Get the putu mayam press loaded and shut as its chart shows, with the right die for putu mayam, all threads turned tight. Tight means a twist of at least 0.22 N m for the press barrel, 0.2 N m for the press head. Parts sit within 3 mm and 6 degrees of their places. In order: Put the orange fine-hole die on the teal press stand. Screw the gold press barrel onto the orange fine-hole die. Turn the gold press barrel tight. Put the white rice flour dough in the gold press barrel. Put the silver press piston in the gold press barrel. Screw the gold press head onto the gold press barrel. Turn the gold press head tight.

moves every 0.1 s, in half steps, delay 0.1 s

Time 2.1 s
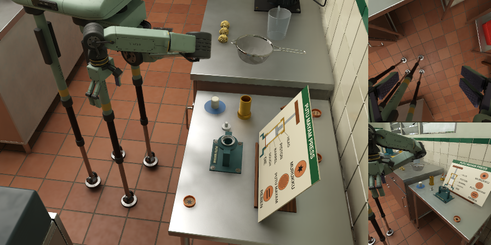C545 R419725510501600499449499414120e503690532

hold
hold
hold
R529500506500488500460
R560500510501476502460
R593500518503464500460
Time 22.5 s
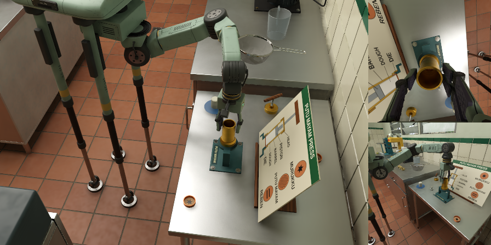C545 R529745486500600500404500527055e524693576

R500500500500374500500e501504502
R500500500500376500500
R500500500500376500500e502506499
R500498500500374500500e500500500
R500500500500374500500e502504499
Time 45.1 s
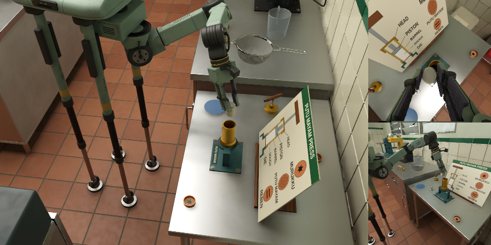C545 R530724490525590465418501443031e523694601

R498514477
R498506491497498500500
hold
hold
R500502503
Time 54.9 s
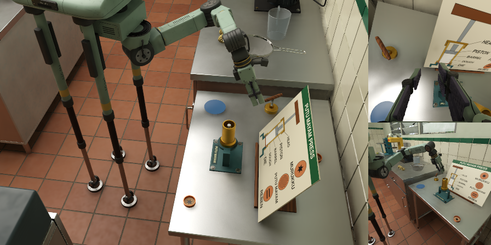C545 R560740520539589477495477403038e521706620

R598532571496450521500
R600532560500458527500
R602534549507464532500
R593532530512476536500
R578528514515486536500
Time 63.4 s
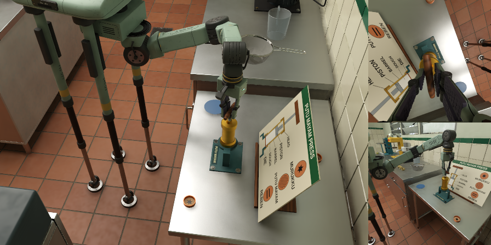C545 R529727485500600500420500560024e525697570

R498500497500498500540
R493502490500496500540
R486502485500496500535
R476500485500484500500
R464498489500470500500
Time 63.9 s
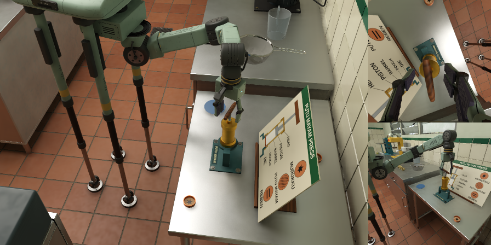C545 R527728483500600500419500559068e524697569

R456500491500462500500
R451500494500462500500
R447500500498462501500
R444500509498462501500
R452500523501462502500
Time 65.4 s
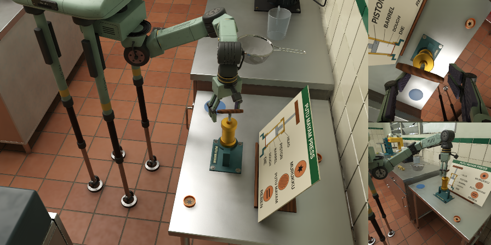C545 R525728484499600500407499462080e522691573

R490502430499462498500
R471500442499464498500
R459500458499464498500
R451500482499462498500
R454500505500462500500
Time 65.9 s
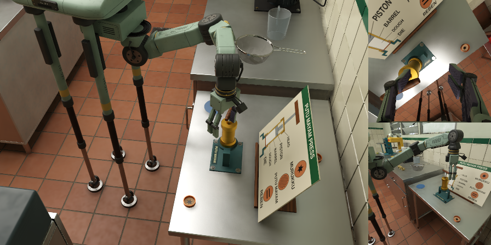C545 R521728470500600500425500433081e518689558

R468500527500462500500
R483500540500462500500e510496540
R506500548500462500500e518510544
R528500547500464500500e516510545
R552502539501462502500
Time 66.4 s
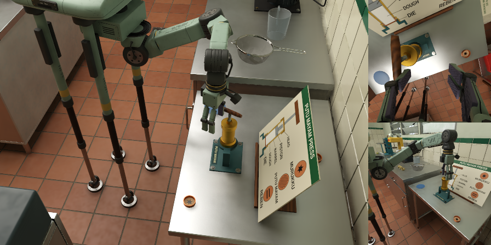C545 R516728478500600500452500412080e519687565

R564500525501462502500
R572500503500460500500
R571500482500462500500
R561502462500462500500
R544502449500464500500
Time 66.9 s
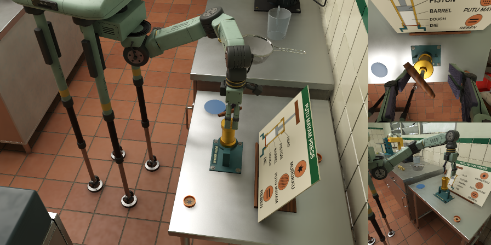C545 R533728480499600500484500401080e520688568

R522500443500464497500
R502500443500464497500
R479500456499464498500
R463500470499462498500
R456500495499462498500
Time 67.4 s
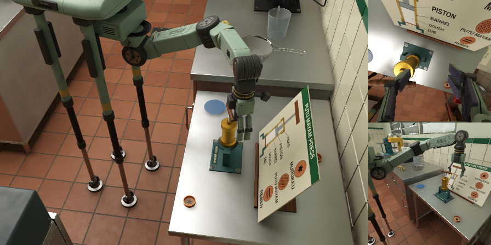C545 R535728468499600500518500402081e516689553

R458500517499462498500
R470500540500462500500e514490549
R484500555500462500500e523506558
R507502562500462500500e524508562
R526500565501462502500
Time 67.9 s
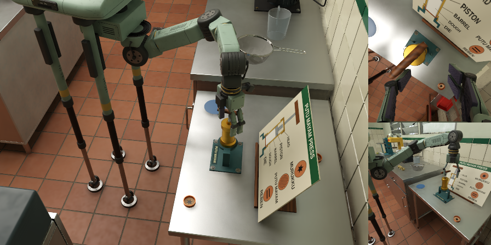C545 R527729475501600500550499413080e517686561

R546500555500462503500
R560500543501462502500
R556500528500462500500
R539500516500466500460
R509500506500476500460
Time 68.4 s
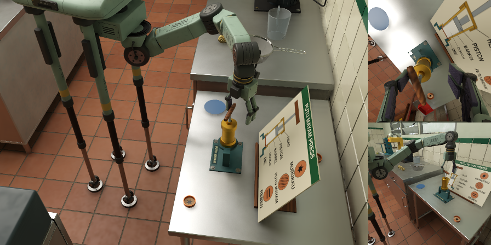C545 R538729486500600499576500435080e520686573

R479500498500490500460
R458500494500500500460e503506500
R452500496502502499460e509518498
R463500498500502500460
R475500496500500500460
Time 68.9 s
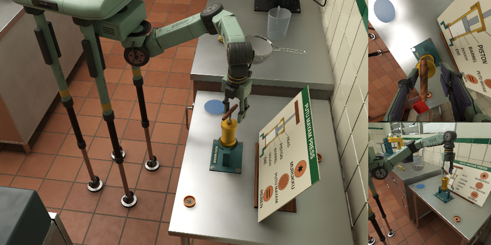C545 R532729486501600500580499440044e521687574

R487500500501500502468
R492500499
hold
hold
R499500498500538500500
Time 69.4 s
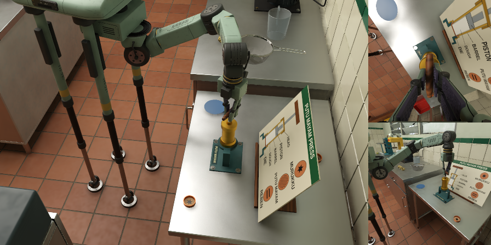C545 R529729486500600500580500440014e521687573

R499500498500578500500
R499500498500598500500
R499500498500596500500
R499500498500584500500
R499500498500568500500
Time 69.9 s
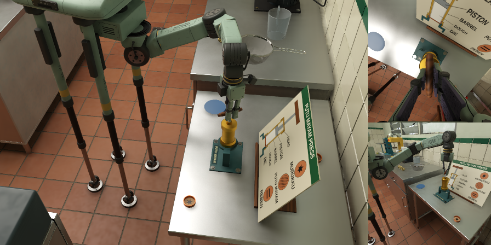C545 R529729486500600500526500403013e522691573

R499500498500550500500
R499500498500536500500
R499500498500522500500
hold
hold
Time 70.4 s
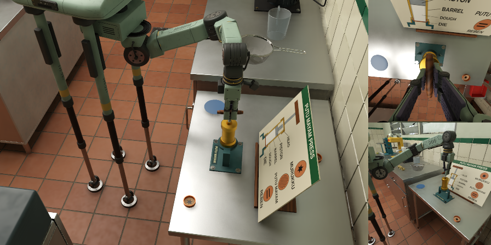C545 R529729486500600500493500400013e523693572

R499500498498502501520
hold
R500500500500502500500
hold
hold
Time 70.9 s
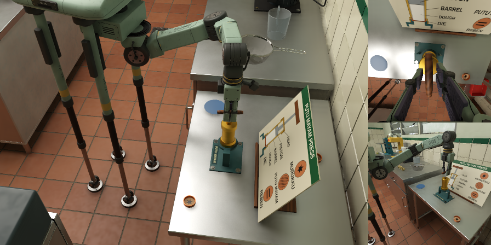C545 R529729485500600500492500400033e523693572

hold
R500496500
R501472502
R502444506499500498500
R512422529497498492500e489468518
R515416554492498486536
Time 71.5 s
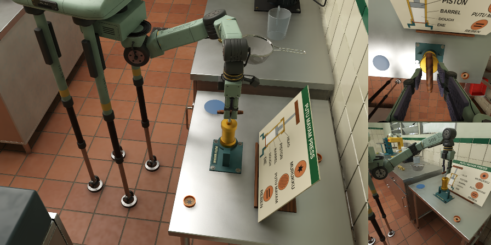C545 R529723486500600500492500400034e522691572

R499424578482498476500
R468440587472498469500
R428462577462500466500e487494647
R404482552460504470500e489512618
R407498532465506476500e491518584
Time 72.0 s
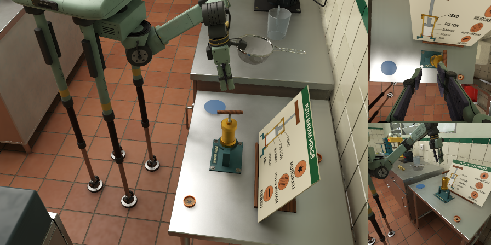C545 R524706503522596481492482402035e519684598

R429504518475504486500
R462504506488502494500
hold
hold
hold
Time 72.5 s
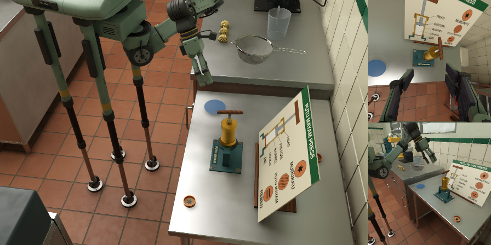C545 R509706508534586462485465407070e517686610

hold
hold
hold
hold
hold
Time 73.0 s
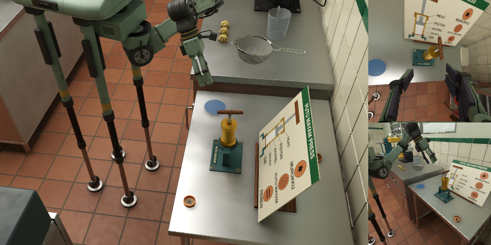C545 R509706508533587463485466407070e517686610

hold
hold
hold
hold
hold
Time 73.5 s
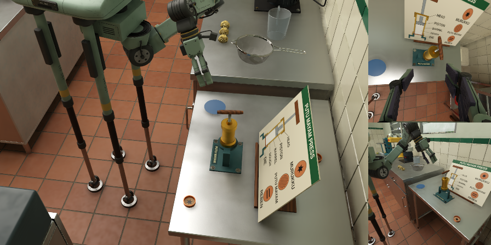C545 R509706508533587463485466407070e517686610

done
